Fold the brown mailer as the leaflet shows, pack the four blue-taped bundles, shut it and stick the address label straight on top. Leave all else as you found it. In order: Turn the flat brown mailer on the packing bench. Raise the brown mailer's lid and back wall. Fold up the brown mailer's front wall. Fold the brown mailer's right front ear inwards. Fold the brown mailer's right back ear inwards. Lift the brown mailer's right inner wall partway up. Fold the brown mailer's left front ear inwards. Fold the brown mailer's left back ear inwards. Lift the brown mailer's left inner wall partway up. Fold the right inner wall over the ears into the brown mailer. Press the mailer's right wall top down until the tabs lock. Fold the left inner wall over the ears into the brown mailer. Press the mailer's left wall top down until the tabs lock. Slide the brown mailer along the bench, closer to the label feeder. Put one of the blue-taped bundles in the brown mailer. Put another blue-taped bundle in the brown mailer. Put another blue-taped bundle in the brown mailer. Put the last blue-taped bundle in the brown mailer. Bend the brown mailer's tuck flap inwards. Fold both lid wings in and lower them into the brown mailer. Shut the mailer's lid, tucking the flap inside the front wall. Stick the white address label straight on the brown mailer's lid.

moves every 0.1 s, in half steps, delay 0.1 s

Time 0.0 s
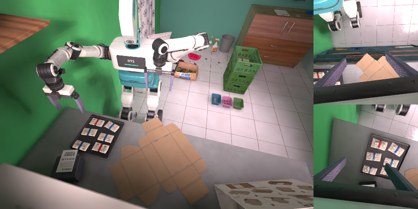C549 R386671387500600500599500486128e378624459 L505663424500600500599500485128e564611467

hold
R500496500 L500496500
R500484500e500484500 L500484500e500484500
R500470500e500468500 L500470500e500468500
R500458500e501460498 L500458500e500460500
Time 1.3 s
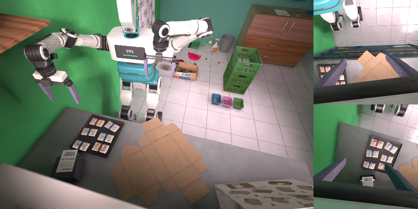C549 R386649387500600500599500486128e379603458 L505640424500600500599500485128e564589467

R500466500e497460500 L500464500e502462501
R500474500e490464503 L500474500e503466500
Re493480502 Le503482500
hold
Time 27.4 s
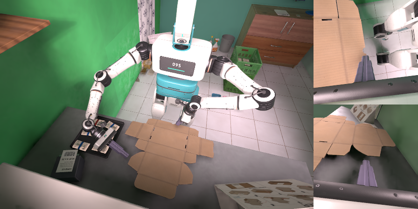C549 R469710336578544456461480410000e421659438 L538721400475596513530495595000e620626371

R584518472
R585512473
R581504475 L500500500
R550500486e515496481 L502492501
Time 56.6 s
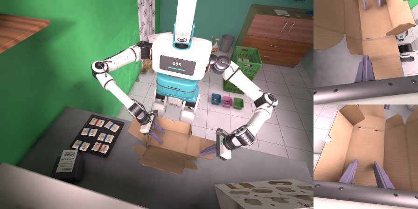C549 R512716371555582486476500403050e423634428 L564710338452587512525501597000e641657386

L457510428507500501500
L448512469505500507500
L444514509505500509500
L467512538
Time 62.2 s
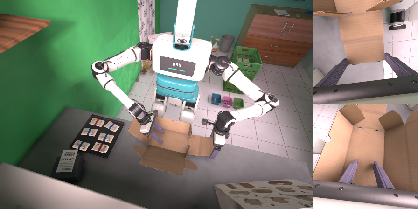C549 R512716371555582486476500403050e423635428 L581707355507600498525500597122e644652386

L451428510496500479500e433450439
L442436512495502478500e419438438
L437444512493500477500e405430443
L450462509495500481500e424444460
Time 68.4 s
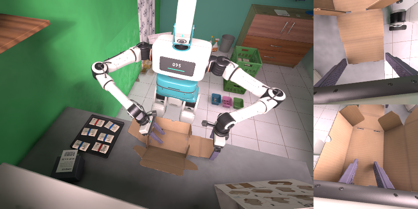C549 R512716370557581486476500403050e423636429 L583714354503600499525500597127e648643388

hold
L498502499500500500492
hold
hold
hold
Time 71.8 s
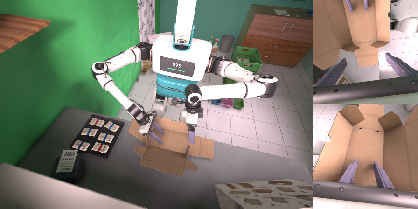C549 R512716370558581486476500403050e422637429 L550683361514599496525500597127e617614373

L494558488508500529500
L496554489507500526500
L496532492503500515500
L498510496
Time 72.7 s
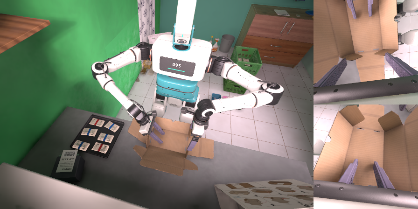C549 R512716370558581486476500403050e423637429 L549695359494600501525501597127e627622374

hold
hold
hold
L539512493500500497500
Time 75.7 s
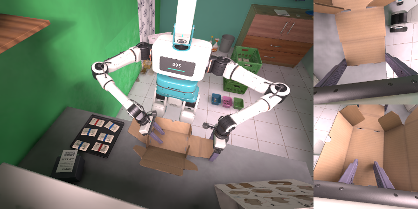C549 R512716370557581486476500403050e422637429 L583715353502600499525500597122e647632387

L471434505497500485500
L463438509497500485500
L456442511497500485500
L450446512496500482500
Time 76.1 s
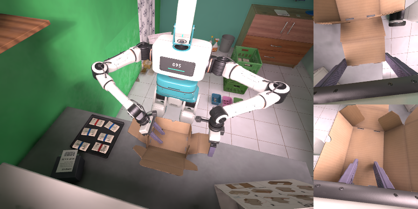C549 R512716370557581485476500403050e423637429 L576701355516599495525501597122e637625379

L446452513496500482500
L440458514496500482500
L438466514496500482500
L434474516496500482500e396468477
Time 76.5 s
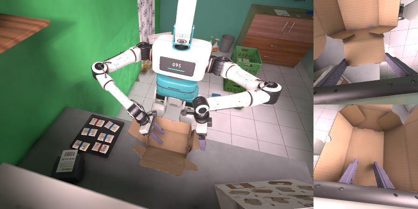C549 R512716370557581485476500403050e423637429 L564691358531595491525501597122e617618372

L430484518496500482500e386460486
L434492516498500483510e390458497
L457500509499498492500e431472504
L485504503501498498500
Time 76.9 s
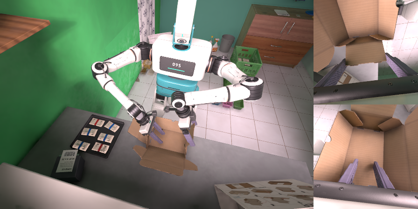C549 R512716370558580485476500403050e423636429 L552688361543589488525501597122e596610370

hold
hold
hold
L500500497502500501500
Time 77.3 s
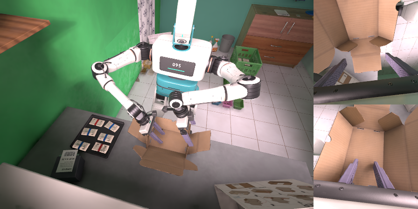C549 R512716370557581485476500403050e423637429 L551688361543590489524500597128e596610370

L500488497502500507500
L500470497503500512500
L501452498505500522500
L500448497509500530500
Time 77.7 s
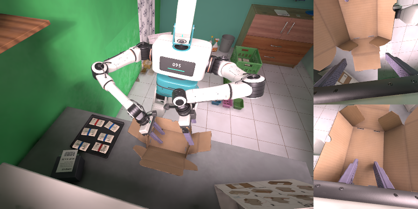C549 R512716370558581485476500403050e423637429 L551682361534594491524501597128e603608372

L497486495508500532500
L493534489508500529500
L494556488509500527500
L494558488509500527500
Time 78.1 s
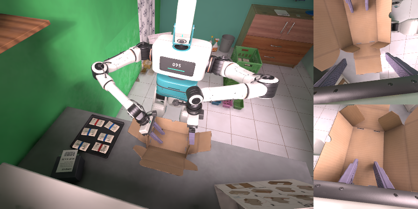C549 R512716370557581485476500403050e423637429 L550685360511599497525500597128e618613373

L494558488506500528500
L494554488506500525500
L498534493505500517500
hold
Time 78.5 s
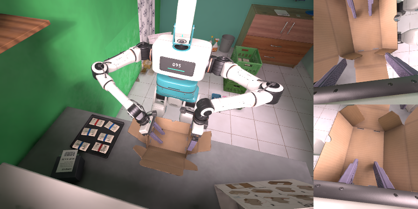C549 R512716370557581485476500403050e423636429 L550695358493600502525500597128e627622375

hold
hold
L494512475517500495500
L488520457529500492500
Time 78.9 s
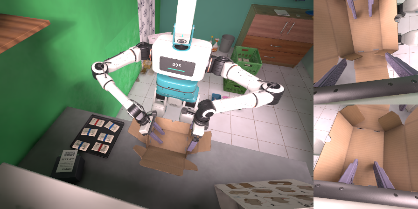C549 R512716370557581485476500403050e423637429 L549696356494600506524495597128e625623373

L490522471525500494500
L497518498512502497500
L502510520500504500500
L504502534496508502500e521488509
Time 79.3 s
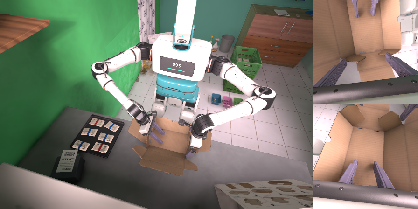C549 R512716370557581485476500403050e423636429 L548699354497599517525485595128e620625371

L506504543497510500500
L510508546501508498500
L510516546
L511522541503502500500
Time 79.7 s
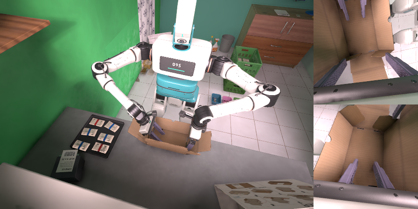C549 R512716370557581485476500403050e423637429 L549698363497599513530488595128e624623373

L509528527494500501500
L504530514488500503490
L502524504496500502500
L497518495506496499481
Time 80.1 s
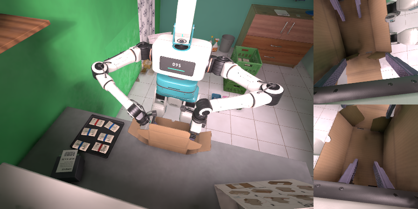C549 R512716370558580485476499403050e423637429 L550700367494600504530498595128e628623375

L494518488507494498500
L494520488504494498477
L496520489500494500500
L496520489497496500490
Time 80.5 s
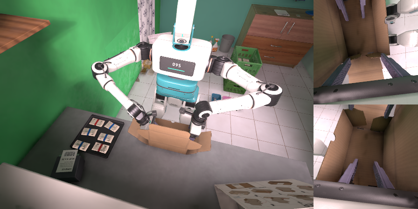C549 R512716370557581485476499403050e423637429 L548700364494600506526496596099e626623374

L498522486494498501500
L499520489493500502500
L501520493
hold
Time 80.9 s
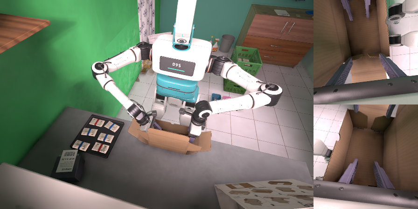C549 R512716370557581485476500403050e423637429 L548700362492600501525500597089e626623374

hold
L502520501501500498500
hold
hold
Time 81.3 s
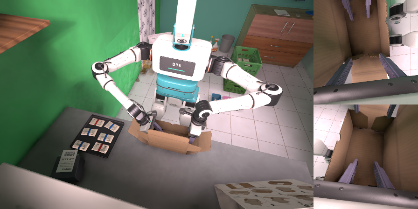C549 R512716370557581485476500403050e423637429 L548700361492600501525501597088e626623374

R488482508490494510460
R476440514478490515460
R471402510470490515460
R467402512470486515460e473430550
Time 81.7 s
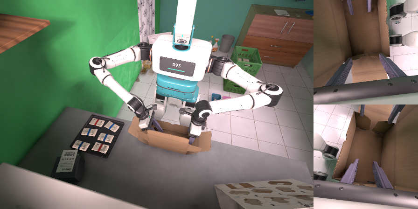C549 R508704373552583477482484403024e418627435 L548700361492600501525501597089e626623374

R456422514469478516475
R441448520469470516500
R423474523469460516500
R413492523469454516500
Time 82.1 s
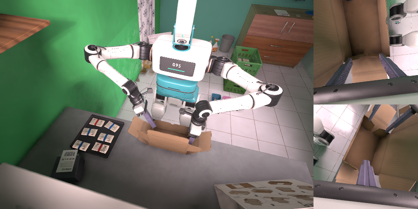C549 R495691377548582467507459409000e410622451 L548700361492600501525501597089e626623374

R409498525469452516500
R410498526468450518500
R416500523469450519500
R420502518471450520500e490512561
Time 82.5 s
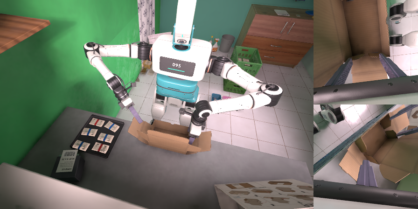C549 R475690383549580465543443430000e403629470 L548700361492600501525501597089e626623374

R428504514471450520500
R439506510471448520500
R449518506471450520500
R465528503472454516500
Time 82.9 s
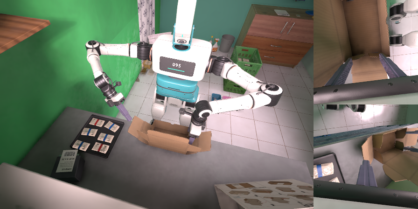C549 R461692386551579466572440467000e402632479 L548700361492600501525501597089e626623374

R498546496478466508500
R527556488486482502521
R537532489494492498500
R536500490498498496540 L503520502501500498492
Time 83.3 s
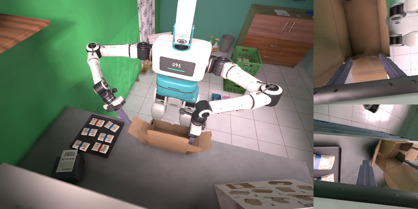C549 R464700384555577466578439487000e402635477 L548700361492600501525501597089e626623374

R537484489498500496540 L503522502
R537484489498500496540 L503522505
R540488488498500496540 L503520505
R539494490500498497528e503492477
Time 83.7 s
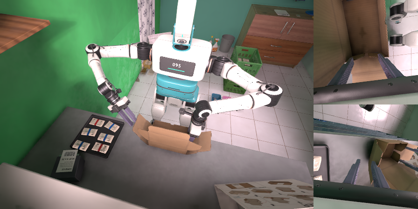C549 R473697382557574465576436488055e403634473 L548700361492600500525502597080e626623374

R523498493500500497500e504490482 L503520505
Re501496496
hold
hold
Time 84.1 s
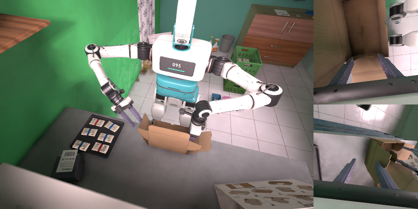C549 R476697382558574465575435488064e403633471 L548700362493600501525501597080e626623374

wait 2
R500502497
R501502496
hold
R500502497
hold
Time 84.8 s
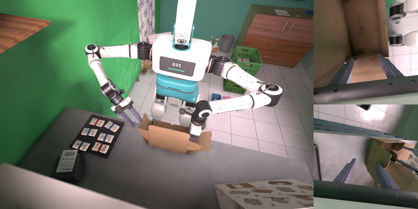C549 R476697381558574465575435488064e403633471 L548700362492600501525501597080e626623374

hold
R525498494
R549494490501498498500
R559494490500498497500
R557498489 L503520505501500498497
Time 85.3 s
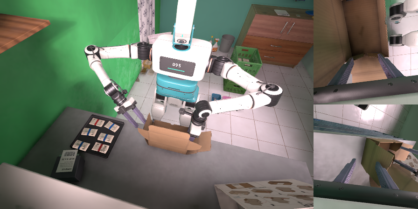C549 R484696380559573465575434489064e404633465 L548700362492600501525501597080e626623374

R556504488
R555508485499500502500
R551518487496502505500e517486452 L503522505
R547526489493504509484 L502520507e498506499
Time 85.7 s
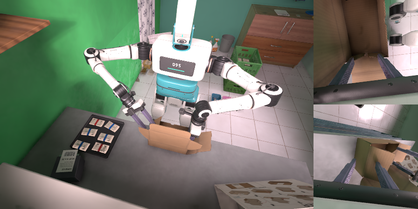C549 R495698377557573464576435489064e407631455 L548701362493600501525501597077e626624374

R531524494493506522500e523474449 Le498500499
R511518499494508533500
R498516499495512539500
R494516498493512541500
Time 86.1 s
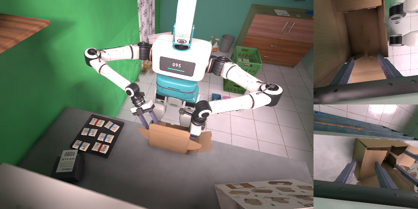C549 R499702377538582456587453487048e413625444 L548701362493600501525501597077e626623374

R494516498493510541500
R494518498493510541500
R494522498495512539500
R494526498496512538500
